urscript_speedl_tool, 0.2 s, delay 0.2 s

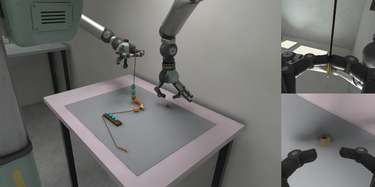R 145 439 876, 8 100 -3, 94 -9 -32, 33, tips 0 -26 129, 23 101 131, 0 25 131, -23 100 131. L -22 239 893, 38 0 -92, 92 0 38, 0, tips 0 12 129, 23 -79 145, 0 -5 131, -23 -80 144. Base. Camera 487, 1 43 90, 100 -2 0

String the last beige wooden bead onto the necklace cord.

speedl(in_tool([-0.004, -0.004, 0.094, 0.00, 0.01, -0.06]), a=5) # right
rq_move(210) # right
set_thumb([0.000, 0.005, 0.000]) # right
set_index([0.000, 0.000, 0.000]) # right
set_middle([0.000, -0.012, 0.000]) # right
set_ring([0.000, 0.000, 0.000]) # right
speedl(in_tool([0.000, 0.000, 0.000, 0.00, 0.00, 0.00]), a=5) # left
rq_move(255) # left
set_thumb([0.000, 0.000, 0.000]) # left
set_index([0.000, 0.000, 0.000]) # left
set_middle([0.000, 0.000, 0.000]) # left
set_ring([0.000, 0.000, 0.000]) # left
set_base([0.000, 0.000, 0.00])
